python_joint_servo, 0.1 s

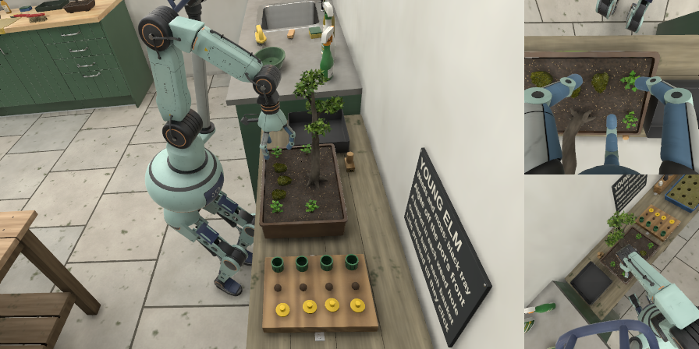R joints -8 -9 121 -3 57 -74, 323 40 171, 1 -1 -100, 12 99 -1, 82, tips 0 -55 147, 40 23 147, -40 23 147. Torso joints 160. Base. Camera 772 -783 911, -39 62 -68, 89 43 -12
arm.servo_j([-0.139, -0.159, 2.113, -0.048, 0.990, -1.289])
arm.gripper.move(0.082)
arm.move_thumb(0.000, -0.055, 0.147)
arm.move_index(0.040, 0.023, 0.147)
arm.move_middle(-0.040, 0.023, 0.147)
torso.move(0.160)
base.move(0.000, 0.000, 0.000)

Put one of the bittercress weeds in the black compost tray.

arm.servo_j([-0.232, -0.168, 2.133, -0.059, 0.986, -1.192])
arm.gripper.move(0.064)
arm.move_thumb(0.000, -0.046, 0.147)
arm.move_index(0.031, 0.018, 0.147)
arm.move_middle(-0.031, 0.018, 0.147)
